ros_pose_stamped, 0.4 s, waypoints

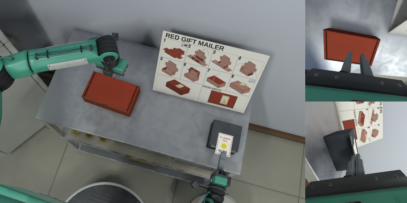R 490 -422 80, 100 4 -4, 4 0 100, 0. L 647 85 179, 1 0 -100, -3 -100 0, 20. Base. Camera 205 -214 1263, 33 10 -94, 31 -95 1
right_pose: {position: {x: 0.4903, y: -0.4223, z: 0.0797}, orientation: {x: 0.500, y: 0.521, z: 0.499, w: 0.479}}
right_gripper: {position: 0.0002}
left_pose: {position: {x: 0.6468, y: 0.0846, z: 0.1794}, orientation: {x: 1.000, y: -0.015, z: 0.003, w: 0.000}}
left_gripper: {position: 0.0204}
base: {forward: 0.0000, left: 0.0000, turn_left: 0.000}

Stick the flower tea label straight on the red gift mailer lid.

right_pose: {position: {x: 0.4945, y: -0.3630, z: 0.1154}, orientation: {x: 0.501, y: 0.523, z: 0.498, w: 0.478}}
right_gripper: {position: 0.0000}
left_pose: {position: {x: 0.6461, y: 0.0847, z: 0.1799}, orientation: {x: 1.000, y: -0.015, z: 0.003, w: 0.000}}
